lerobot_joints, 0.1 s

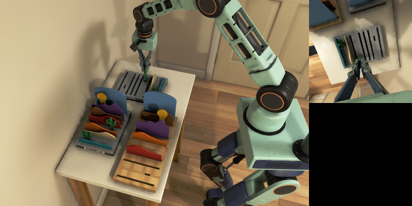R joints 31 42 -10 86 9 54 -119, 480 -339 914, 1 1 -100, 97 -24 0, 5. Torso joints 355. Base. Camera 414 662 1823, 1 -65 -76, -100 -3 0
{"j1.pos": 30.7, "j2.pos": 41.8, "j3.pos": -9.8, "j4.pos": 85.5, "j5.pos": 8.9, "j6.pos": 53.5, "j7.pos": -119.2, "grip.pos": 4, "t1.pos": 355.1, "forward.pos": 0.0, "left.pos": 0.0, "turn_left.pos": 0.0}

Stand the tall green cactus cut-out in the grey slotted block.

{"j1.pos": 30.9, "j2.pos": 42.5, "j3.pos": -9.6, "j4.pos": 85.8, "j5.pos": 9.0, "j6.pos": 52.5, "j7.pos": -119.3, "grip.pos": 0, "t1.pos": 355.2, "forward.pos": 0.0, "left.pos": 0.0, "turn_left.pos": 0.0}
